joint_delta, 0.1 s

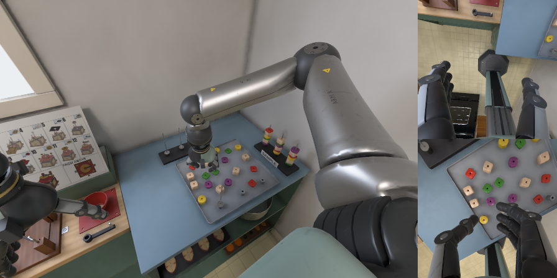R joints 109 42 -120 116 -75 -10 -82, 520 -264 188, 22 -18 -96, -46 -89 6, 33, tips 0 -26 145, 23 25 147, 0 25 147, -23 25 147. L joints 138 34 -112 130 -69 34 -85, 389 133 365, 0 0 -100, 0 -100 0, 126, tips 0 76 145, 23 -74 147, 0 -74 147, -23 -74 147. Torso joints 845. Base. Head -32 42. Camera 127 -44 729, 63 -39 -67, -53 -85 0

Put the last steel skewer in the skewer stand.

R547502465594491532623501t500500500i500500500m500500500r500500500 L501500501499499502499500 T499 B500500500
